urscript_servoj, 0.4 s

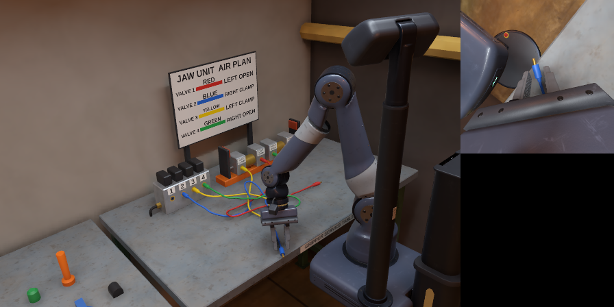R joints -29 25 120 25 48 -134, 255 188 28, -29 19 -94, 58 82 -1, 28. Torso joints 480. Base. Camera -505 933 868, 72 -54 -43, -63 -78 -7
servoj([-0.5087, 0.4315, 2.0898, 0.4306, 0.8323, -2.3427])
rq_move(191)
set_torso([0.480])
set_base([0.000, 0.000, 0.0000])

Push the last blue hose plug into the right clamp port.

servoj([-0.5075, 0.4755, 2.0974, 0.4516, 0.7838, -2.3692])
